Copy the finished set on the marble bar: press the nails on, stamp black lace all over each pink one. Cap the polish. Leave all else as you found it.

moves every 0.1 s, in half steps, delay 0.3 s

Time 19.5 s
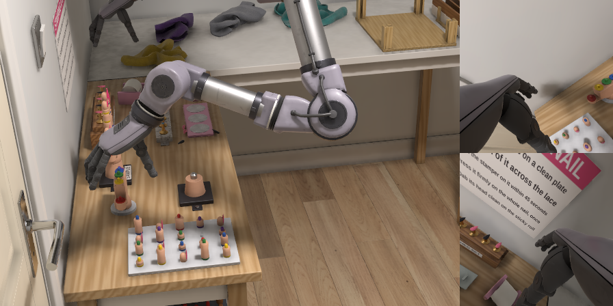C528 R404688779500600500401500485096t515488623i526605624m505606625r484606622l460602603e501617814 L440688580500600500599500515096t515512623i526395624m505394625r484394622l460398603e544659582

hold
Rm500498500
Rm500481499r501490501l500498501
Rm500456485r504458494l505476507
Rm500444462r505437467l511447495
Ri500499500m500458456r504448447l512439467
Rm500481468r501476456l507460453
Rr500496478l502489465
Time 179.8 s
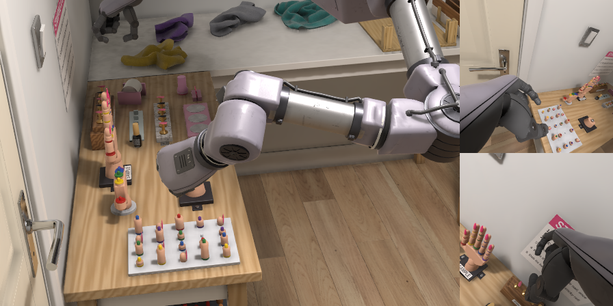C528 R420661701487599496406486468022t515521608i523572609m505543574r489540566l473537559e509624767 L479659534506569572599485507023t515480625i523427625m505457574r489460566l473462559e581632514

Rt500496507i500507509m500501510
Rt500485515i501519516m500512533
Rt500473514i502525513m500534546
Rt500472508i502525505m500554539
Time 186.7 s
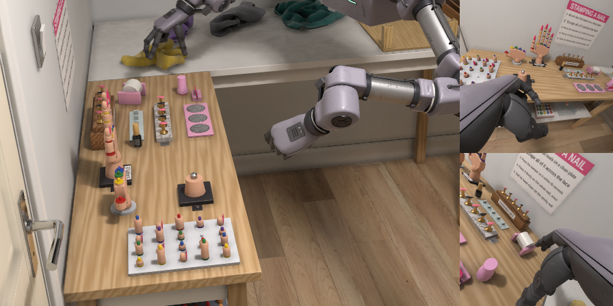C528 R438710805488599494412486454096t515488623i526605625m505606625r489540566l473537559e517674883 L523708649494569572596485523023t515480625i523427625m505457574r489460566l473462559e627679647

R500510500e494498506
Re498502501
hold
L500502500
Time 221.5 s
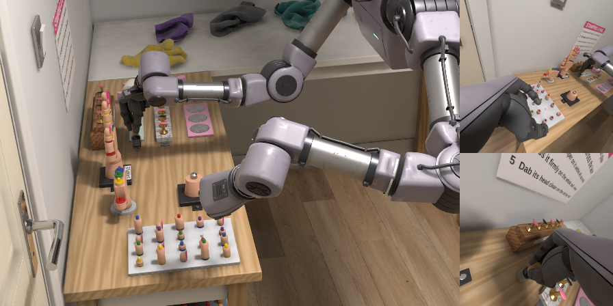C528 R425721703498600502432497574006t515534624i521555625m505557625r488542557l472539552e524687690 L494691564518569570598485490023t515480625i523427625m505457574r489460566l473462559e592665528

R508514502499382498500
R508514502499380498500
R509512504499382498500
R509512504499382498500
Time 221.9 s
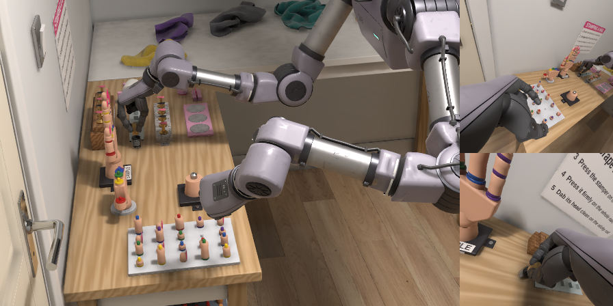C528 R425721702497600501400497507006t516535624i521555625m505557625r488543556l472540551e530693701 L494691564518569570598485490023t515480625i523427625m505457574r489460566l473462559e592665528

R507514505499382498500
R506512503499388498500
R506512503499402498500
R505512504499414498500
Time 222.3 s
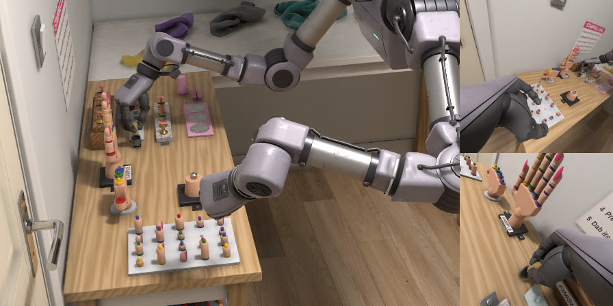C528 R426721702498600499429498429006t516535624i521555625m505557625r488543556l472540551e521688718 L494691564518569570598485490023t515480625i523427625m505457574r489460566l473462559e592665528

R506512503498436497500
R505512501498466497500
hold
hold
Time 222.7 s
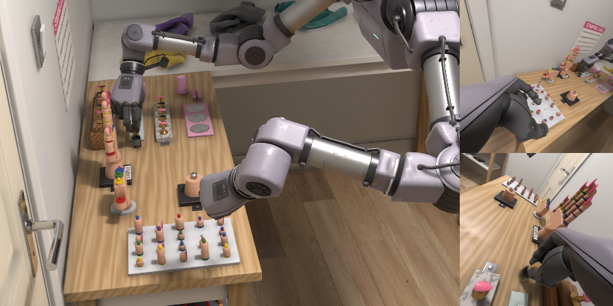C528 R426721703499600498493498400006t516536624i521555625m505557625r488543556l472540551e505672719 L494691564518569570598485490023t515480625i523427625m505457574r489460566l473462559e592665528

hold
Rt500523491
hold
hold
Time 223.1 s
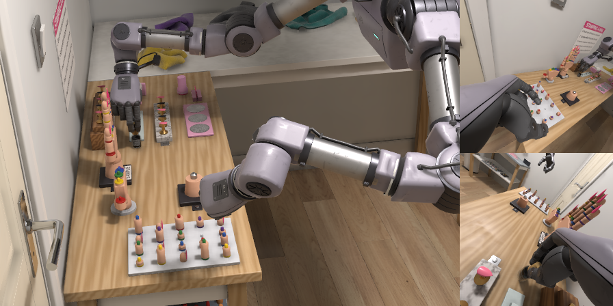C528 R426721703500600497508497400006t516535624i521555625m505557625r488543556l472540551e500665718 L494691564518569570598485490023t515480625i523427625m505457574r489460566l473462559e592665528

R502500499
R500486500500506500500
R497474499500528500500
R498464501500554500500t501517494i499492497m500489495
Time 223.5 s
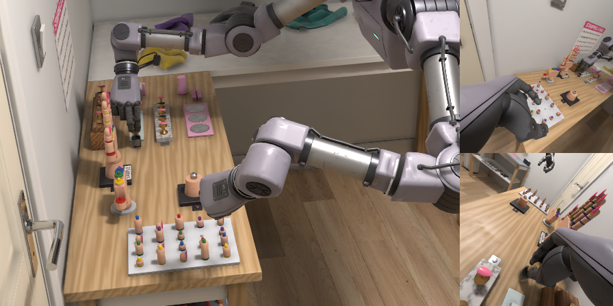C528 R426721703500600497508497400006t515535624i521555625m505557625r488543556l472540551e500665718 L494691564518569570598485490023t515480625i523427625m505457574r489460566l473462559e592665528

R501456497500582500500i499491497
R502450496500600500500t501520492i499490496m500488494
R501460495500608500500t502523491i499489496m500487494
R498474497498606501500t502524490i499488495m500486493
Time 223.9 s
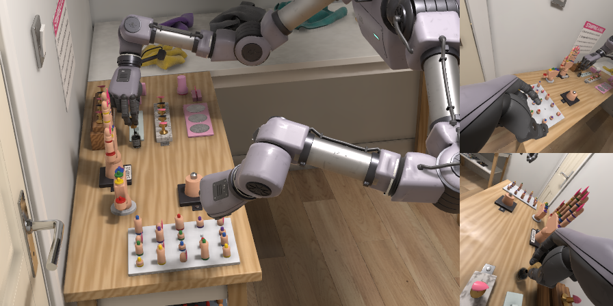C528 R426715703499600498481498402006t514535624i521555625m505558626r488543556l472540551e505672720 L494691564518569570598484490023t515480625i523427625m505457574r489460566l473462559e592664528

R498482497498604501500t502524491
R499484498500592500500
R497488499500570500500
R497492499501546502500
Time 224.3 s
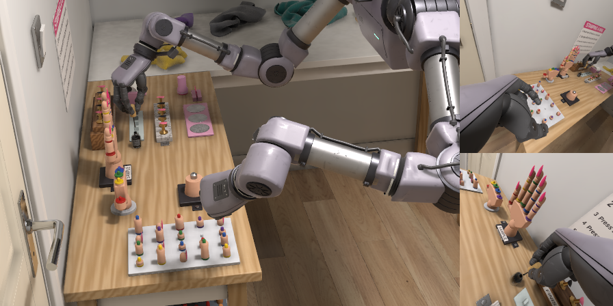C528 R426707703498600498418497443006t514535624i521555625m505558626r488543556l472540551e519687718 L494691564518569570598484490023t515480625i523427625m505457574r489460566l473462559e592665528

R497498499503522501500
Rt502521492i499491496m500487494
Rt502517494i499492497m500489495
hold
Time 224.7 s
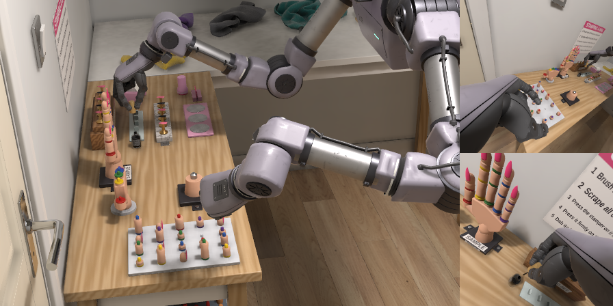C528 R426705702497600499401497484006t514535624i521554625m505558626r488543556l472540551e524690707 L494691564518569570598484490023t515480625i523427625m505457574r489460566l473462559e591665528

hold
R512500514
R524500530504500500500
R541502555510500501500
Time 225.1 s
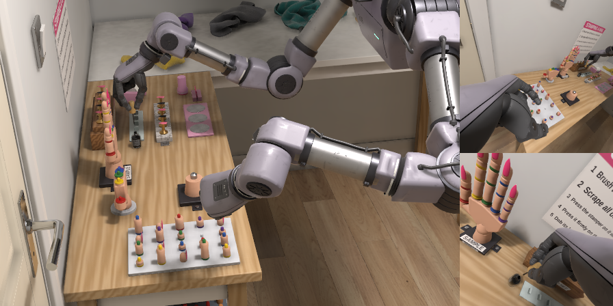C528 R425705702497600500401497485007t515535624i521555625m505558626r488543556l472540551e524690705 L494691564518569570598484490023t515480625i523427625m505457574r489460566l473462559e592665528

R554502570511500503500
R562502580513500502500
R562500584513500502500
R562500584513500502500
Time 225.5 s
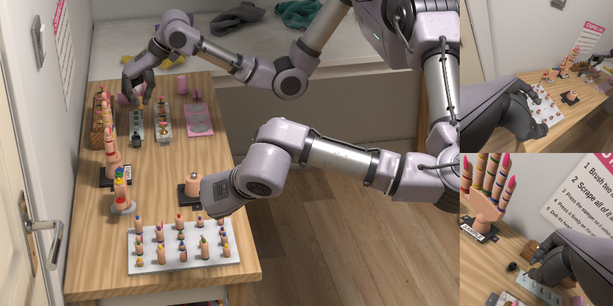C528 R431705711496600504401497485007t515535624i521555625m505558626r488543556l472540551e527693710 L494691564518569570598484490023t515480625i523427625m505457574r489460566l473462559e592664528

R561500583512500500500
R564502583513500499500
R561502583514500501500
R561506583513500502500
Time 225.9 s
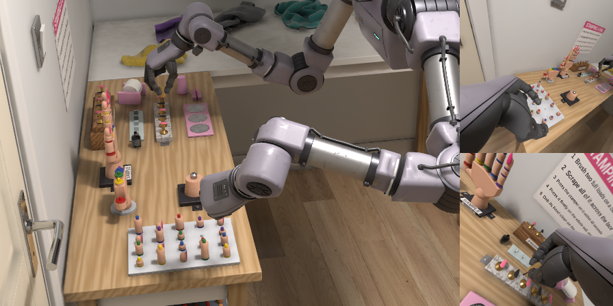C528 R444705728494599513401496485007t515535624i521555625m505558626r488543556l472540551e539697727 L494691564518569570598485490023t515480625i523427625m505457574r489460566l473462559e592664528

R559514579513500502500
R553538569513500502500
R543560554513500502500
R530560536510500501500
